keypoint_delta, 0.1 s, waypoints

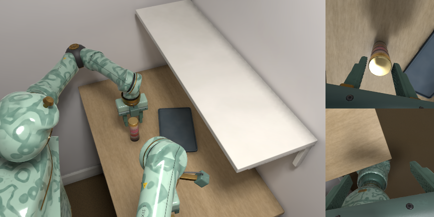R 4 710 328, 0 100 0, 24 0 -97, 108. L -108 922 778, 0 100 1, 95 0 32, 47. Base. Camera 1033, 1 74 68, 100 -1 0

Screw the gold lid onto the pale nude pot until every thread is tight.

R500500500511500455489499545 L502504502502500502494499497 B500500500
